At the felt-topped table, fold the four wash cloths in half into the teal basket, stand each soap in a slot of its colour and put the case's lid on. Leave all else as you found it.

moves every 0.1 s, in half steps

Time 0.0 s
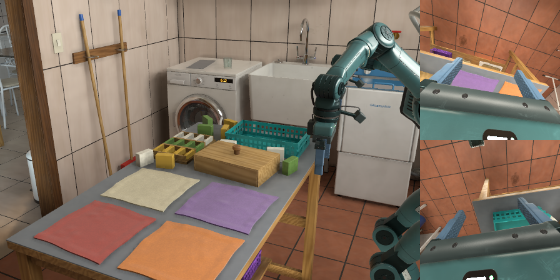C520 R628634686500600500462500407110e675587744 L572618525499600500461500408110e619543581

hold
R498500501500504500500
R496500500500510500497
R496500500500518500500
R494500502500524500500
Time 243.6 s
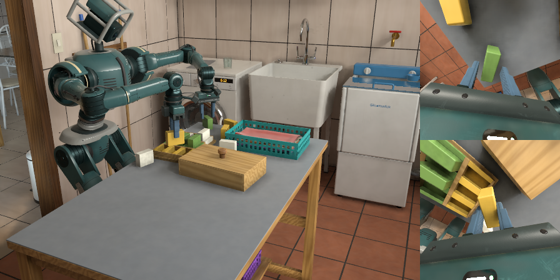C520 R461642652500600500546500411028e398596614 L492658759500600501408500461046e467591828

R516500518500466500500 L500510500
R516500518500466500500 L500510500
R515500519499466498500 L498510501
R515500519500466500500 L498508501
R515500519500466500500 L500508500
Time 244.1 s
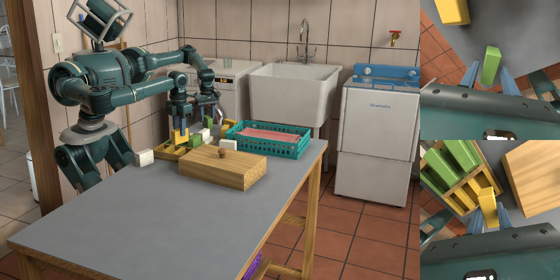C520 R465642657500600500572500431028e403596617 L492660759500600501408500461046e467592828

R515502519502468499500 L502508499
R513502518502470499500 L500506500
R510502515500472500500 L500504500
R507502512500478500500 L500504500
R505502508500486500500
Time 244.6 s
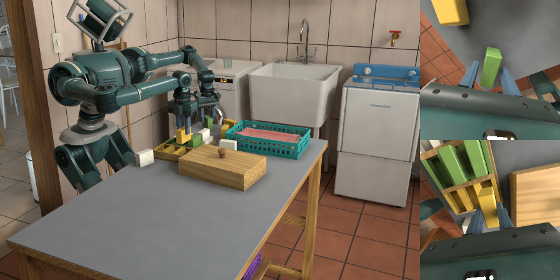C520 R468643662500600500587500451028e406596621 L492662759500600501408500461046e467592828

R503502505500492500500
hold
hold
hold
L500500500500500500460
L500500500500500500460
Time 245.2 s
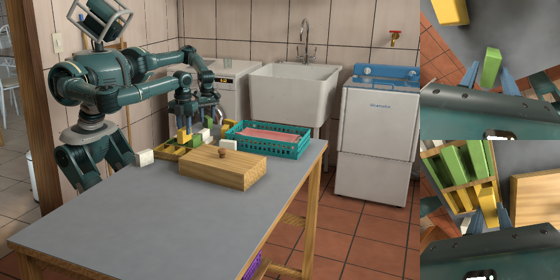C520 R469643662500600500590500456028e407596621 L492662759500600501408500461042e467592828

L500500500500500500460
L500500500500500500463
hold
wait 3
R500504500
R500508500
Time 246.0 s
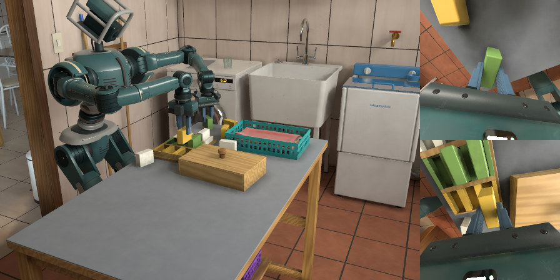C520 R469643662500600500590500456028e407596621 L492662759500600501408500461028e467592828

R498514501
R498520501
R498524501
R500524500498500501500
R500522500
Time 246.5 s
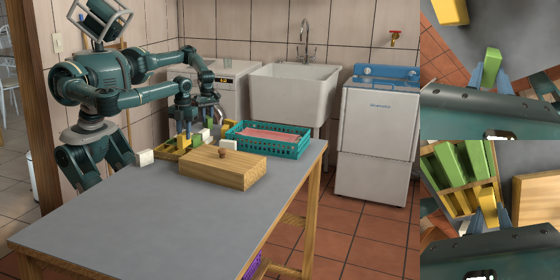C520 R469648663500600500590500456028e407599621 L492662759500600501408500461028e467592828

R500520500
R500516500
R500510500
R500504500
hold
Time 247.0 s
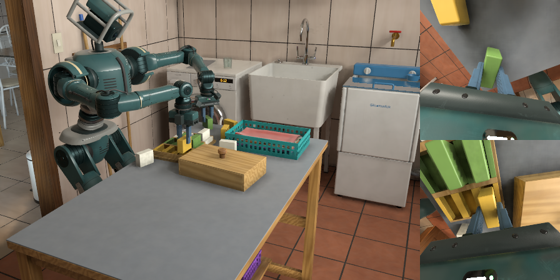C520 R469653663500600499590500456028e407601621 L492662759500600501408500461028e467592828

R500500500
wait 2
R500504500
R498508501502498499500
R498510501
R500510500
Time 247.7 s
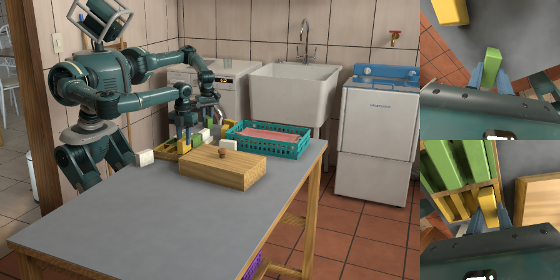C520 R469654663500600500590500457028e406602621 L492662759500600501408500461028e467592828

R500512500
R500512500
R500510500
R500510500
R500510500
